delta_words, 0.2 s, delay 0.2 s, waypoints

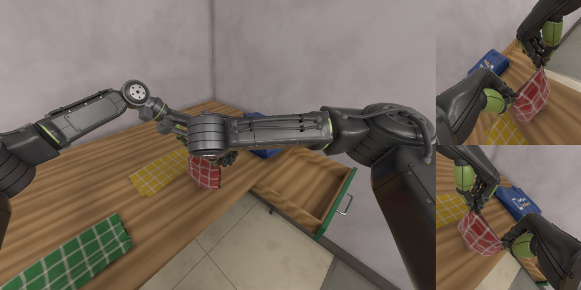R -6 332 370, -5 99 16, 34 -14 93, 0, tips 14 42 124, 22 52 126, 4 52 124, -13 47 122, -28 49 109. L -89 331 451, 16 99 -5, -92 13 -37, 0, tips 15 -39 125, 22 -51 126, 4 -49 126, -13 -47 121, -27 -49 109. Base. Head 0 36. Camera 1293, 0 59 81, 100 0 0

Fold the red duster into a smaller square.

R near 1 open 1t507540476i497473487m501492496r500501500l500501500 L left 1 tipaway 0t506458476i496527486m501513492l500500500 B500500500 E500501
